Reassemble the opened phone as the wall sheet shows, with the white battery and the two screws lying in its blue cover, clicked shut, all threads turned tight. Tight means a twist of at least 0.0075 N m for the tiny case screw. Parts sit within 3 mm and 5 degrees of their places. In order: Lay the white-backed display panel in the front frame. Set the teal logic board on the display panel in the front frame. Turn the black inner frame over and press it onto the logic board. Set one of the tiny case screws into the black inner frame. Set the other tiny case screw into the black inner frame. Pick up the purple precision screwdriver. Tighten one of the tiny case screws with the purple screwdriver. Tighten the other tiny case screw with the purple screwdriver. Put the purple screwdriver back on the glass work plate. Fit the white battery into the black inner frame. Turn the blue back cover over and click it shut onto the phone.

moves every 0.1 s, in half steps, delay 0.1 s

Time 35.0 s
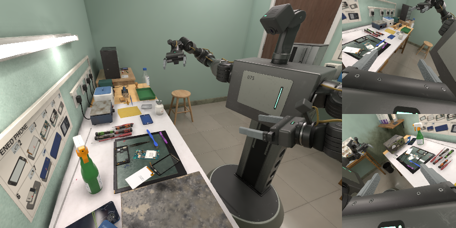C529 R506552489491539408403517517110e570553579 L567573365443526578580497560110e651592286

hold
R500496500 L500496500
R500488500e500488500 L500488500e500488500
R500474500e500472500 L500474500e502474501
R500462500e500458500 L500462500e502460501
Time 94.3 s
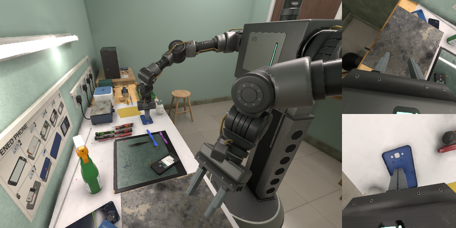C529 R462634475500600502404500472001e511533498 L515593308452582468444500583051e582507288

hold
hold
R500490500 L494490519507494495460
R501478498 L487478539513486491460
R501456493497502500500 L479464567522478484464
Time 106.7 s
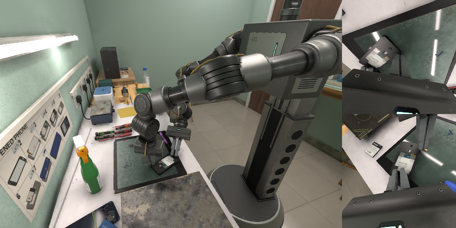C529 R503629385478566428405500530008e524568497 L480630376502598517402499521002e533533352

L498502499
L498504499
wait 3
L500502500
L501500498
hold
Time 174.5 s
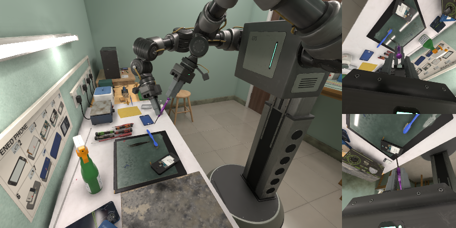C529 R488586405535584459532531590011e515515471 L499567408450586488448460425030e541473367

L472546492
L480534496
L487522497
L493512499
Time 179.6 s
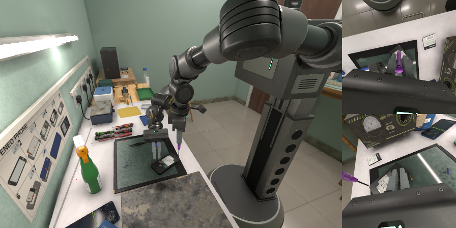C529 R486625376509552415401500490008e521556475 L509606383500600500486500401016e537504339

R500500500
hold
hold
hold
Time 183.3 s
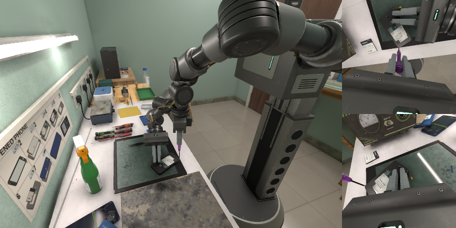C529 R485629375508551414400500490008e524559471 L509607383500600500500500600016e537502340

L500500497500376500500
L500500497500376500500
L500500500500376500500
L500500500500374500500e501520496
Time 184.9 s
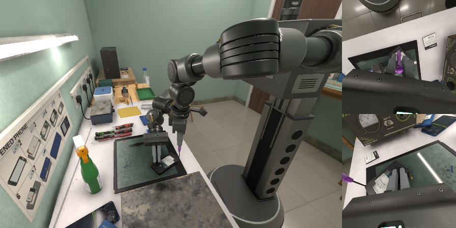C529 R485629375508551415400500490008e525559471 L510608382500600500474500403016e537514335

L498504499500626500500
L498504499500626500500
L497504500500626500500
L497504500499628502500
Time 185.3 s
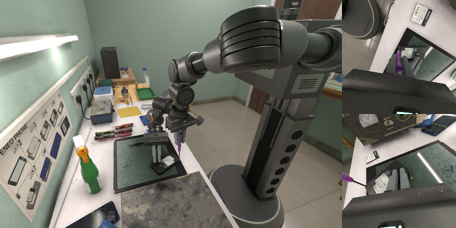C529 R485629375508551415400500490008e524559471 L509608382500600500415500447016e537510336

L497504500499626502500
L497504500500626500500e497474516
L499504502500628500500
L499502502500628500500
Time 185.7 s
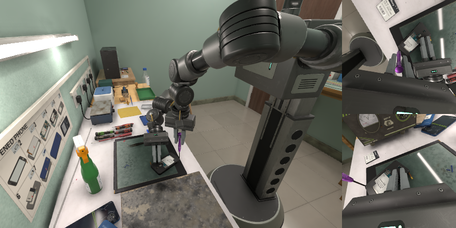C529 R485629375508551415400500490008e525559471 L509608382500600500409500543016e537506339

L500502500500624500500
L500502500500624500500e499494507
L500502500500624500500
L500502500500624500500e500502500
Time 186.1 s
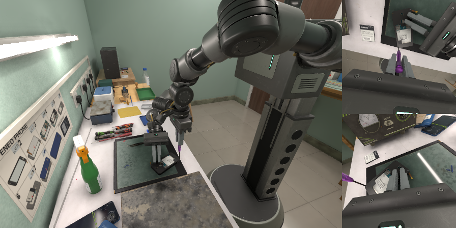C529 R485629375508551414400500490008e525559471 L509608383500600500478500597016e536502341

L500502500500624500500e500506497
L500502500500622500500e500506497
L500502500501624498500e501500496
L500502500501626498500
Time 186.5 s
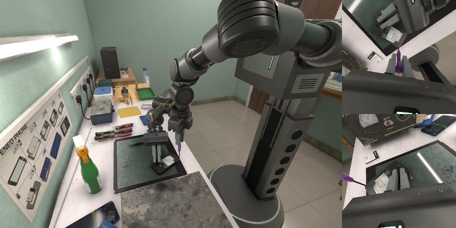C529 R485629375508551415400500490008e524559471 L509608383500600500561500579016e536502341

L500502500500624500500e500502500
L500502500500624500500
L500502500500622500500e500506497
L500502500500622500500
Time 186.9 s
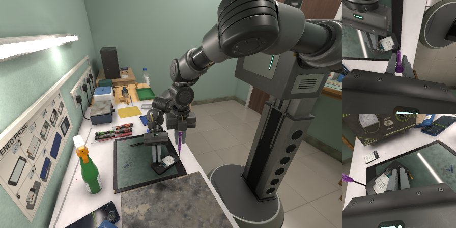C529 R485629375508551414400500490008e524560471 L509608383500600500600500501016e536502341

L498502499500616500500
L498502499500574500500
L498502499500530500500
hold
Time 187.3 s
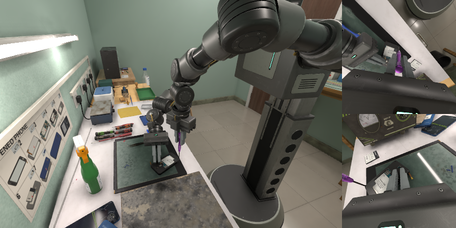C529 R485629375508551415400500490008e525559471 L510608383500600500574500433016e536500342

hold
L500498500
L502494501500492500500
L500494503500450500500
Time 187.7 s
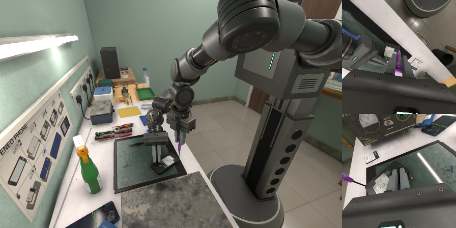C529 R485629375508551415400500490008e524559471 L510608383500600500572500431016e536500342

L499498502500404500500
L497500500500382500500
L497500500500378500500
L497500500500376500500
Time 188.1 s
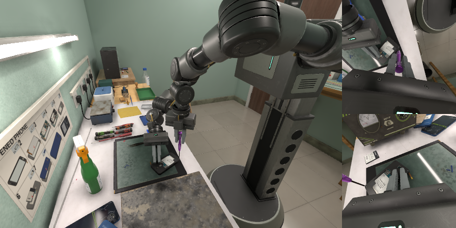C529 R485629375508551414400500490008e524559471 L509607383500600500598500480016e537503340

L497500500500376500500e501522490
L497500500500376500500
L497502500500376500500
L497502497500378500500
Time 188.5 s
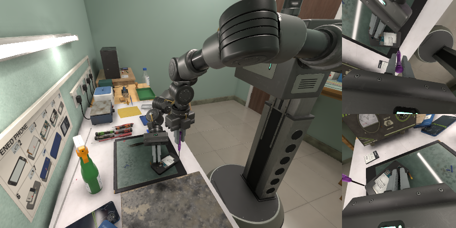C529 R485629375508551415400500490008e525559471 L509607383500600500577500564016e537508338

L497500497500378500500e502520491
L498500499500376500500
L500500497500376500500e501512498
L500500497500376500500e501500496
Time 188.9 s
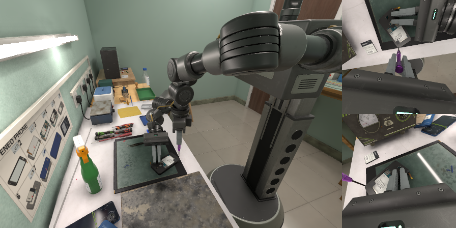C529 R485629375508551414400500490008e524559471 L509607383500600500499500600016e537513335

L500500497500376500500
L500500497500376500500e500498503
L501502498500376500500e500496500
L500500500500376500500e500496500
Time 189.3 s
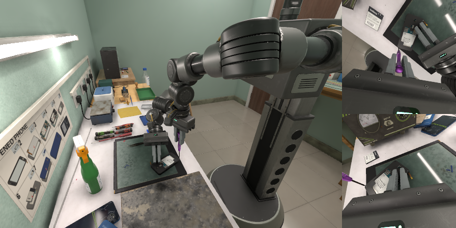C529 R485629375508551414400500490008e525559471 L509607382500600500422500563016e538514335

L501500498501376498500e500498503
L501500498501374498500
L501500498500376500500e500498503
L503502500500376500500
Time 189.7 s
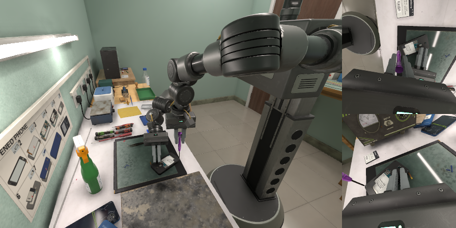C529 R485629375508551415400500490008e525559471 L509607382500600500402500478016e538513334

L502500501500376500500e500494500
L502502501500376500500e499494502
L500502503500384500500
L503506500500424500500
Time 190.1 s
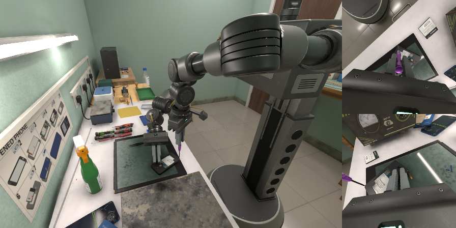C529 R485629375508551415400500490008e525559471 L509607382500600500455500411016e538513335

L500506500500478500500
L498506499500544500500
L498504499500594500500e499482504
L498504499500620500500
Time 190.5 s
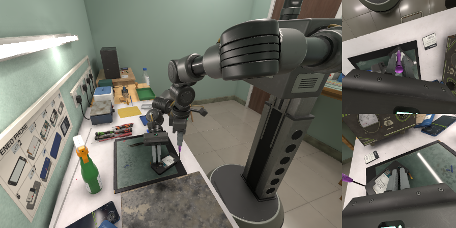C529 R485629375508551415400500490008e525559471 L510608382500600500474500403016e538514335

L497504497500626500500
L496504499498626499500
L496504499500626500500
L497504500500624500500
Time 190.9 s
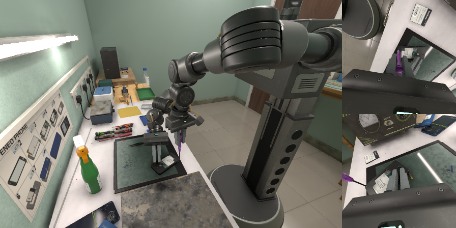C529 R485629375508551415400500490008e525559471 L509608382500600500410500457016e537510336

L497504500500626500500
L497504500499626502500e496476520
L497504500500626500500
L499504502500626500500
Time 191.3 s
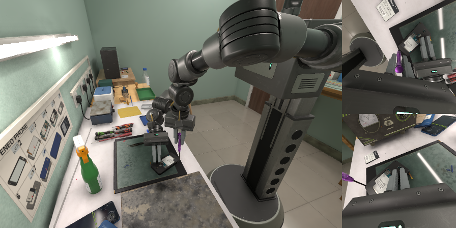C529 R485629375508551415400500490008e525559471 L509608382500600500410500543016e537506339

L499504502500626500500
L500504503500626500500e499490507
L500504503500626500500
L500504503500628500500e500498500
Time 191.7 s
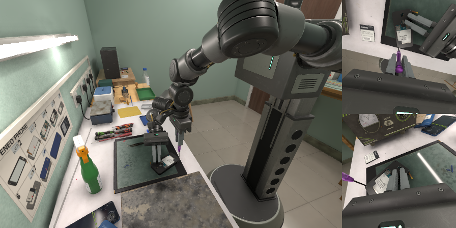C529 R485629375508551415400500490008e524559471 L509608382500600500466500594016e536502341

L500504503501626498500e499502502
L500504500501626498500e500506497
L502502501501626498500e501500496
L503502500500626500500e501502496
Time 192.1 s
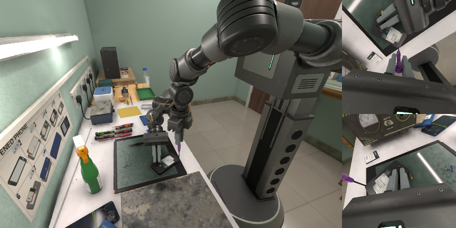C529 R485629375508551415400500490008e524559471 L509608383500600500561500579016e536502342

L501504498500626500500
L501504498500624500500e500498500
L501502498500624500500e500506497
L501502498500624500500
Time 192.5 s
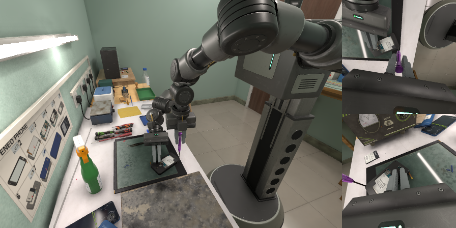C529 R485629375508551415400500490008e525559471 L510608383500600500600500502016e536501342

L500502497501616498500
L500502497500574500500
L500502500500528500500
hold
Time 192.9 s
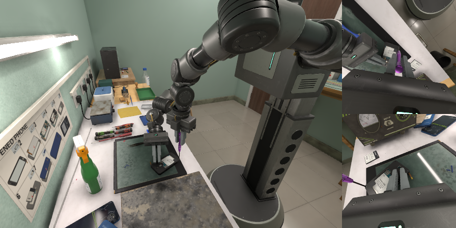C529 R485629375508551415400500490008e525559471 L510608383500600500574500433016e536500342

hold
L498498499500500500500
L498494499500492500500
L499494502500450500500
